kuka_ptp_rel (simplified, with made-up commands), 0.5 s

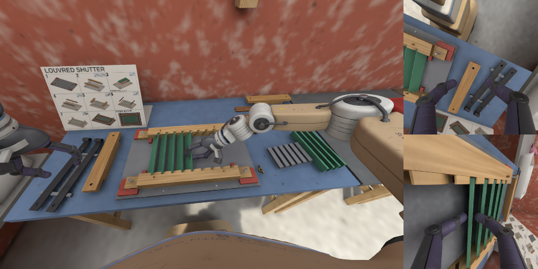R joints 80 26 -103 95 -29 6 66, 398 6 42, 3 73 -68, 0 68 73, 14, tips 0 -15 145, 0 15 147. L joints 144 54 -130 126 -77 26 90, 307 361 188, 0 0 -100, -43 90 0, 53, tips 0 35 146, 0 -35 146. Torso joints 514. Base. Camera 98 -7 529, 64 -7 -76, -10 -99 0

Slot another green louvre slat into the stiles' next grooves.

R: PTP_REL {A1 7.66, A2 6.44, A3 0.57, A4 7.44, A5 -4.55, A6 2.96, A7 4.33}
R: GRIP(17.3)
R: SET_thumb({thumb_x 0.0, thumb_y -2.4, thumb_z -0.1})
R: SET_index({index_x 0.0, index_y 0.9, index_z 0.0})
L: GRIP(53.6)
